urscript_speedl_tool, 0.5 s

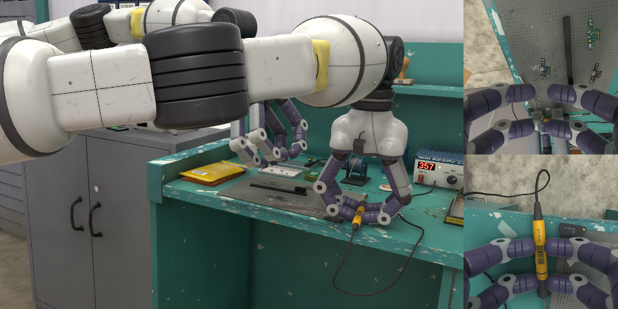R 282 357 893, 0 100 1, -90 0 43, 9, tips 29 -18 210, 29 17 210, -29 19 208, -29 -15 210. L 117 266 990, 33 90 -28, 65 0 76, 15, tips 29 21 211, 29 -20 210, -29 -21 210, -29 20 210. Camera 354, 1 24 97, 100 -2 0

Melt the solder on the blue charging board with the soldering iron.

speedl(in_tool([0.003, 0.001, -0.099, 0.00, 0.00, 0.00]), a=5) # right
rq_move(255) # right
set_thumb([0.000, 0.000, 0.000]) # right
set_index([0.000, 0.000, 0.000]) # right
set_middle([0.000, 0.000, 0.000]) # right
set_ring([0.000, 0.000, 0.000]) # right
speedl(in_tool([0.000, 0.000, 0.000, 0.00, 0.00, 0.00]), a=5) # left
rq_move(235) # left
set_thumb([0.000, 0.000, 0.000]) # left
set_index([0.000, 0.000, 0.000]) # left
set_middle([0.000, 0.000, 0.000]) # left
set_ring([0.000, 0.000, 0.000]) # left
